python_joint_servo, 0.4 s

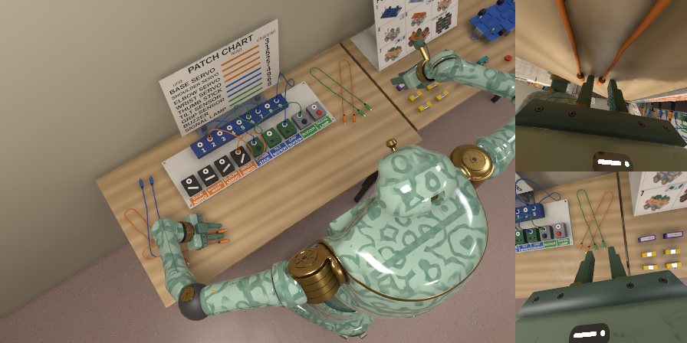R joints 89 94 -83 130 96 -77 58, 415 -399 251, 49 4 -87, 7 -100 -1, 26. L joints 44 62 -68 72 153 -94 88, 359 347 15, -27 -71 -65, 94 -35 0, 26. Torso joints 367. Base. Camera 35 424 1412, 29 -21 -93, -55 -83 1
right.servo_j([1.555, 1.636, -1.443, 2.270, 1.679, -1.350, 1.005])
right.gripper.move(0.026)
left.servo_j([0.772, 1.090, -1.193, 1.255, 2.678, -1.643, 1.532])
left.gripper.move(0.026)
torso.move(0.367)
base.move(0.000, 0.000, 0.000)

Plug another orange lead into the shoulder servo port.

right.servo_j([1.556, 1.636, -1.442, 2.270, 1.681, -1.351, 1.004])
left.servo_j([0.770, 1.093, -1.193, 1.263, 2.675, -1.637, 1.534])
left.gripper.move(0.000)
